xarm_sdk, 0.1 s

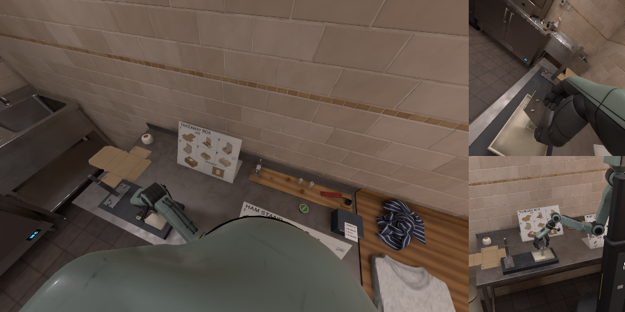R 167 527 132, 0 2 -100, -6 100 2, 50, tips 20 20 149, 31 89 150, 8 89 150, -13 52 67. Base. Head 24 53. Camera 98 31 913, 55 24 -80, 41 -91 0
arm.set_servo_cartesian([167.2, 527.1, 131.9, 178.8, 0.3, -176.8])
arm.set_gripper_position(371)
arm.move_thumb(19.5, 20.0, 148.7)
arm.move_index(30.5, 89.3, 150.0)
arm.move_middle(7.5, 89.3, 149.8)
arm.move_ring(-13.3, 51.7, 67.3)
base.move(0.0, 0.0, 0.0)
head.move(24.0, 53.0)

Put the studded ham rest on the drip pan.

arm.set_servo_cartesian([167.7, 526.4, 127.8, 178.8, 0.3, -176.8])
arm.set_gripper_position(264)
arm.move_thumb(20.5, 43.9, 143.7)
arm.move_index(29.5, 77.0, 147.9)
arm.move_middle(6.9, 78.0, 146.7)
arm.move_ring(-13.3, 51.8, 67.4)
base.move(0.1, 0.0, 0.0)
